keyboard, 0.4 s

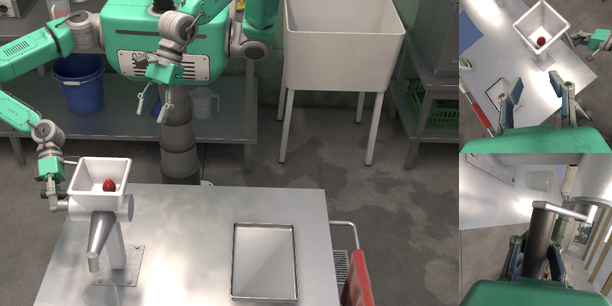R -459 1021 974, 22 44 -87, -1 -89 -45, 0. L -187 761 1037, -31 82 -49, -85 0 53, 48. Base. Camera 1186, 0 65 76, 100 0 0

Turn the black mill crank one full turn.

R> d1 r65 w1
